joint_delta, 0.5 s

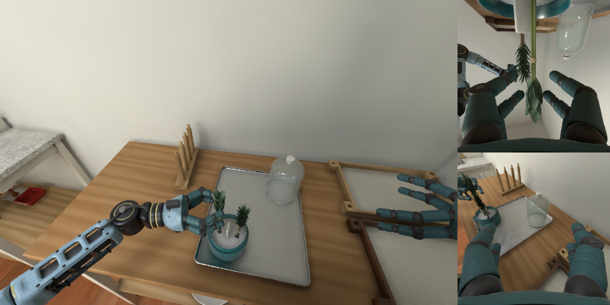R joints -14 40 42 128 97 -83 52, 414 -312 265, 58 65 -49, 76 -65 4, 112, tips 19 -66 131, 19 66 131, -19 66 131, -19 -66 131. L joints -11 49 -14 121 -51 42 3, 391 80 178, 27 -96 -2, 96 27 0, 47, tips 19 31 131, 19 -31 131, -19 -24 131, -19 24 131. Torso joints 757. Base. Camera 135 12 605, 74 11 -66, 15 -99 0

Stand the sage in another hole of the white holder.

L503462471441491524446499t500500499i500500499m500505498r500494498 B500500500
